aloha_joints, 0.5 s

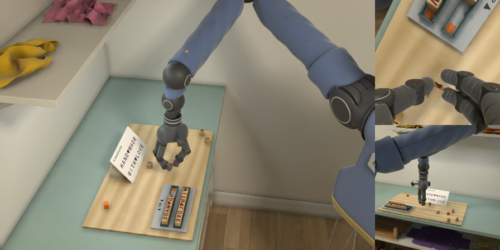R joints -12 113 -8 123 -60 7 131, 510 -610 868, 3 -1 -100, 99 -10 3, 9, tips 0 -16 176, 15 14 177, -15 17 178. Torso joints 620. Base. Camera 1017 576 1920, -36 -74 -57, -90 43 1
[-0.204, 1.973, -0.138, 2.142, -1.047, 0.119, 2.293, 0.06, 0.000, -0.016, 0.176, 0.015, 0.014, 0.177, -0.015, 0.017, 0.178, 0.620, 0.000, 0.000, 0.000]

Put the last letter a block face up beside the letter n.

[0.071, 2.003, -0.487, 2.137, -0.780, 0.223, 2.185, 0.00, 0.000, -0.013, 0.175, 0.015, 0.014, 0.177, -0.015, 0.011, 0.176, 0.621, 0.000, 0.000, 0.000]
